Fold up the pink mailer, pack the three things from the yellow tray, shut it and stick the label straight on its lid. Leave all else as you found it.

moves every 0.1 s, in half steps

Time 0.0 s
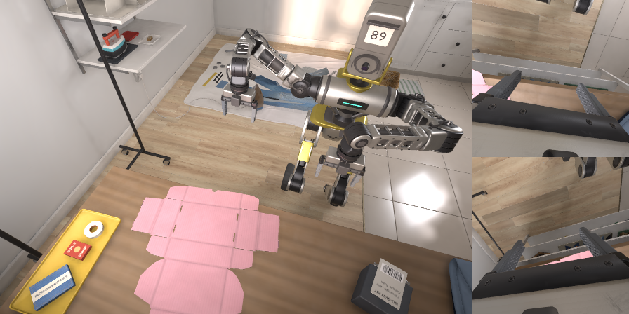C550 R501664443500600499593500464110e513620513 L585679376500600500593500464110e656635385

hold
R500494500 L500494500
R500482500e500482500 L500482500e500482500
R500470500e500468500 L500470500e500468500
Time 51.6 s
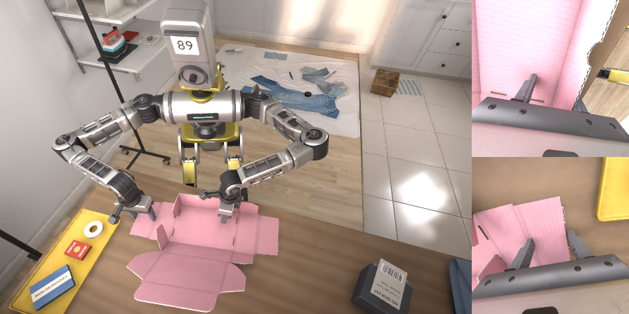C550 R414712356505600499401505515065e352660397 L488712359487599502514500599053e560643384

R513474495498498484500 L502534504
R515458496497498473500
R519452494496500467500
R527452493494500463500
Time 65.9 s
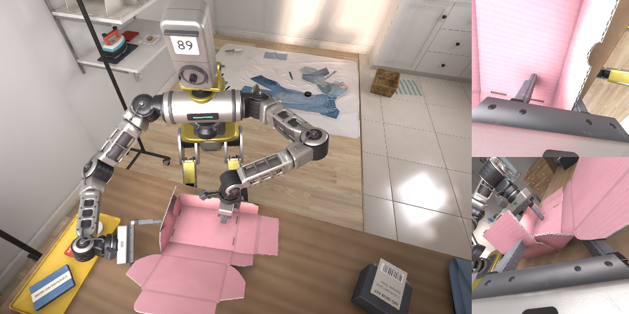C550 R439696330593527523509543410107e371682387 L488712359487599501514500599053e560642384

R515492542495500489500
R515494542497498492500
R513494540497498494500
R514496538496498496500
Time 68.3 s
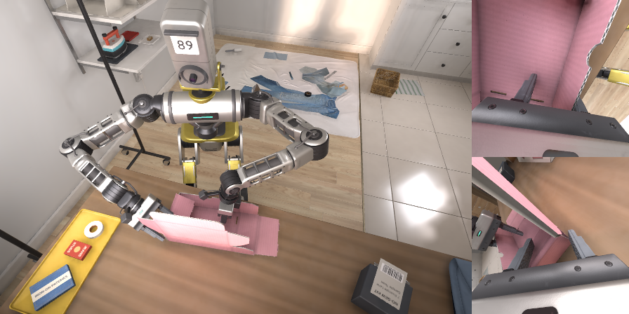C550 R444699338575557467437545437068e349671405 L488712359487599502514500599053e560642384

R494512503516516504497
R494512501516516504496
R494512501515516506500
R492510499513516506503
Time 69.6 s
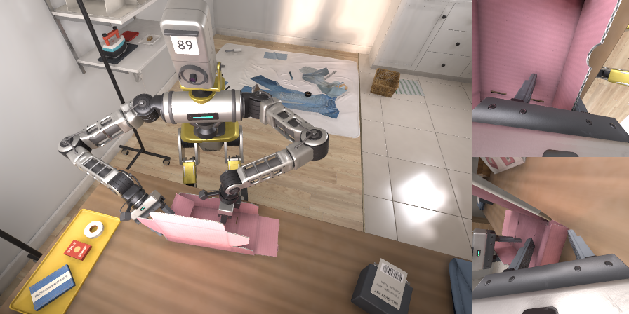C550 R442701341564567463423555466067e349669404 L488712359487599502514500599053e560642384

R499512508529516497500e505492489
R499512508529518497497
R499512510530516498500
R499512508530514500497
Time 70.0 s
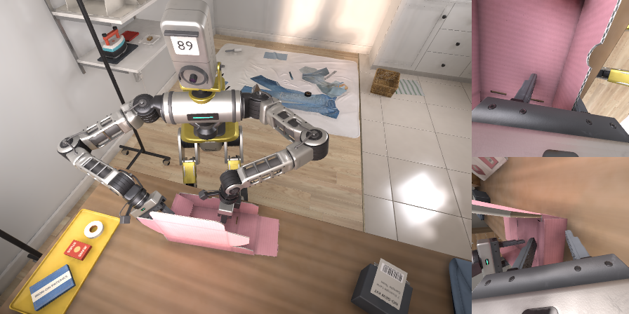C550 R443702344563572470423562488058e350668402 L488712359487599502514500599053e560643384

R499510506520510502500
R500508504512504503497
R500506502507502505500
R500506502507502505497
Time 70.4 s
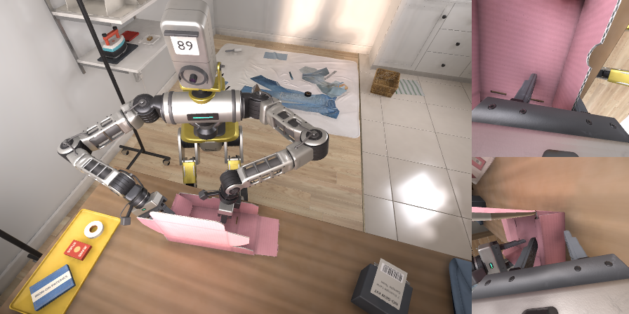C550 R443702345561575475422562498053e351668400 L488712359487599502514500599053e560643384

R502506502507500505500
R502506502505502507500
R503510506502510514500
R505516509499516522500
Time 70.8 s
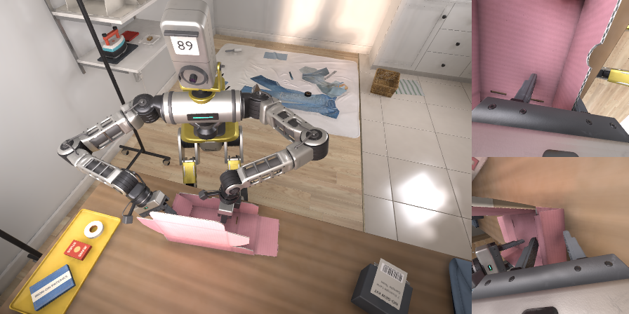C550 R444703347556579475419558503051e352667398 L488712359487599502514500599053e560643384

R505516509497520528500
R505516509497520528495
R506514503493516527500
R503514494493508529492
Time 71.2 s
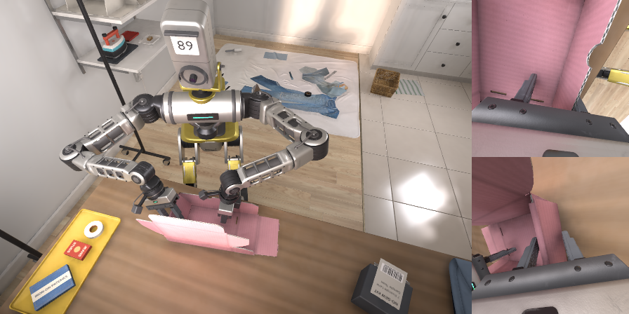C550 R445705349535587465410542513046e358667392 L488712359487599502514500599053e560643384

R501514490493506529500
R499514490491506527488
R495514491489504529500
R493514487488502531490
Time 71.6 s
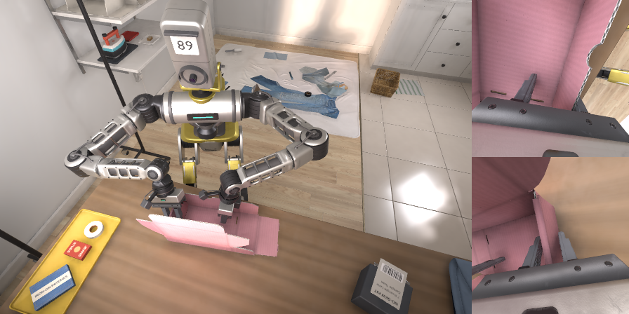C550 R445707348515589458404523514032e366666384 L488712359487599501514500599053e560643384

R489510489493502529500
R491506489497502524490
R489502489498502520500
R491500489498500518500e518484486
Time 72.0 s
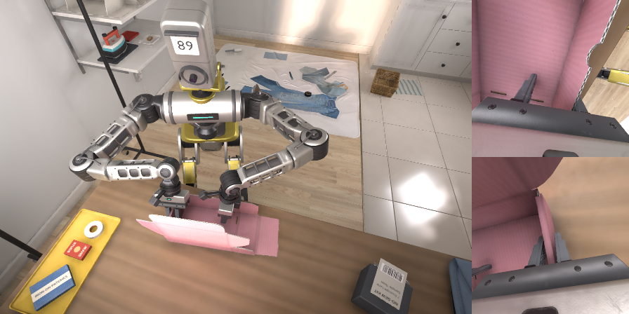C550 R443707348498589454401505515018e373665379 L487712359487599501514500599053e560643384

R491506491499500512500
R493514493
R493522493
R493528495
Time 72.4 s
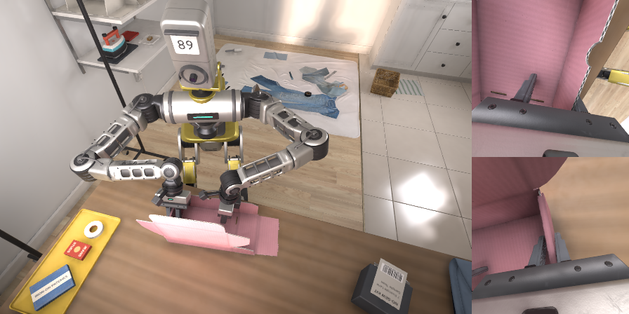C550 R443707347494588453401501514018e374663378 L487712359487599501514501599053e560643384

R493536495
R493540495504500502491
R493538495502500502491
R497536494500498502493
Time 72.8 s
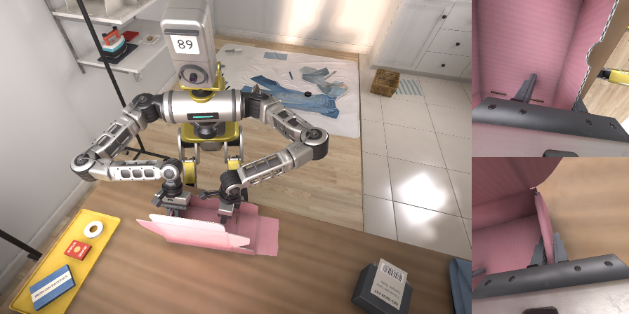C550 R443708347493589454401501516013e374664378 L487712359487599501514501599053e560643384

R497536494500496502494
hold
R499540494
R499544494
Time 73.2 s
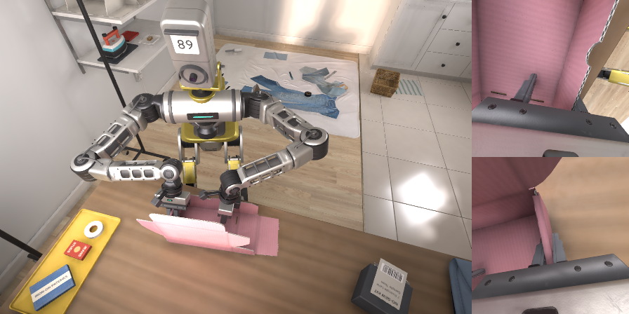C550 R442708348493589455401501516010e374664378 L487712359487599501514501599054e560643384

R499548494
R499550494
R499550494
hold
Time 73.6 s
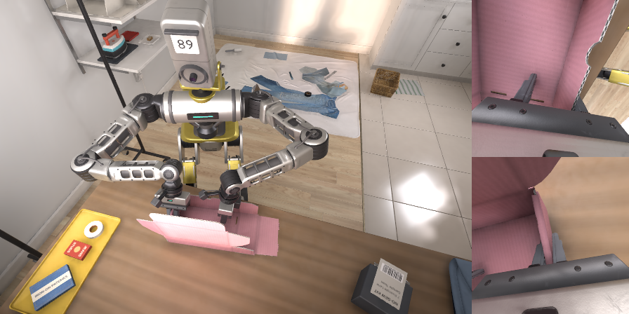C550 R442709348493589455401500516009e374664378 L487712359487599501514501599054e560643384

hold
hold
hold
R499534492496496502503
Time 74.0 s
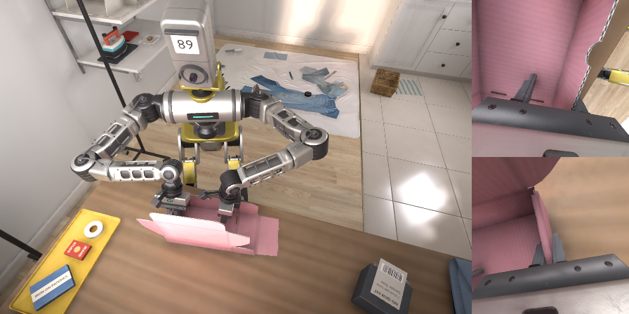C550 R442709348493589456401500516009e374664378 L487712359487599501514501599054e560643384

R499522492496496502507
R499506492
R497496490
R499502490
